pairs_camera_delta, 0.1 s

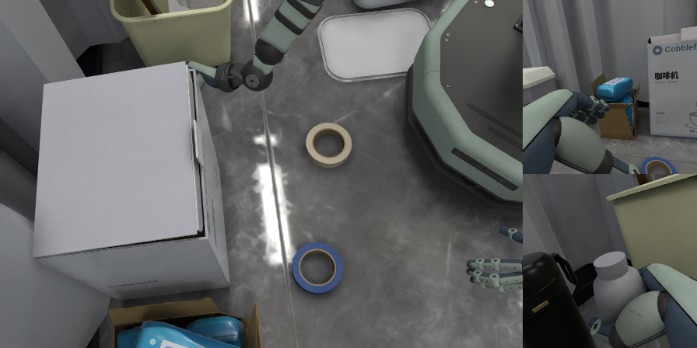R -199 -189 1104, -77 60 22, -52 -79 32, 10, tips 13 24 102, 17 48 103, 4 44 103, -11 56 102. L 357 117 747, -61 -14 78, 73 -49 48, 81, tips 13 10 103, 18 -89 104, 3 -89 105, -11 -90 102. Camera 1086, -1 -38 -92

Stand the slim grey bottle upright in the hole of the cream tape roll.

R: position x=+1 y=-6 z=-15 rotation rx=+0.1 ry=+0.0 rz=-0.3 grip=-10 thumb thumb_x=+2 thumb_y=+24 thumb_z=-9 index index_x=+0 index_y=-10 index_z=-3 middle middle_x=+0 middle_y=-7 middle_z=-3 ring ring_x=+0 ring_y=-3 ring_z=-1 | L: position x=+0 y=+0 z=+0 rotation rx=+0.0 ry=-0.1 rz=+0.0
